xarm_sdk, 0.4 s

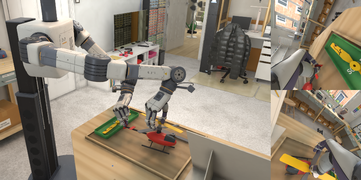R 636 -301 968, 1 -1 -100, -64 -77 0, 46, tips 14 12 124, 23 73 126, 6 74 126, -10 40 66, -22 39 60. L 483 -216 896, 39 -32 -87, 48 87 -11, 0, tips 16 -40 124, 17 -53 126, 6 -45 62, -10 -44 56, -22 -42 51. Base. Camera 669 -1157 1521, -14 90 -42, 99 16 3
right.set_servo_cartesian([636.4, -300.9, 968.1, -179.8, -0.7, -39.8])
right.set_gripper_position(406)
right.move_thumb(13.6, 12.4, 124.4)
right.move_index(23.5, 73.0, 125.5)
right.move_middle(6.1, 73.6, 125.7)
right.move_ring(-10.2, 40.4, 66.3)
right.move_little(-21.7, 38.7, 59.6)
left.set_servo_cartesian([482.6, -215.8, 895.9, -173.0, 29.2, 154.7])
left.set_gripper_position(0)
left.move_thumb(16.4, -40.5, 123.8)
left.move_index(16.8, -52.8, 125.6)
left.move_middle(6.3, -45.2, 62.4)
left.move_ring(-10.1, -43.5, 55.7)
left.move_little(-22.3, -42.0, 50.9)
base.move(0.0, 0.0, 0.0)

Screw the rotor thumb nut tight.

right.set_servo_cartesian([631.2, -317.0, 964.7, -180.6, -0.3, -39.4])
right.set_gripper_position(343)
right.move_thumb(8.6, 20.4, 124.7)
right.move_index(23.3, 72.2, 125.6)
right.move_middle(6.1, 73.8, 125.7)
right.move_ring(-10.3, 40.4, 66.4)
right.move_little(-21.4, 38.8, 60.0)
left.set_servo_cartesian([483.1, -215.2, 893.9, -173.2, 29.0, 154.6])
left.move_thumb(15.4, -51.5, 119.8)
left.move_index(18.3, -40.8, 121.3)
left.move_middle(6.4, -44.8, 62.6)
left.move_ring(-10.2, -43.7, 55.6)
left.move_little(-21.7, -41.5, 50.9)
base.move(-0.1, -0.1, 0.0)
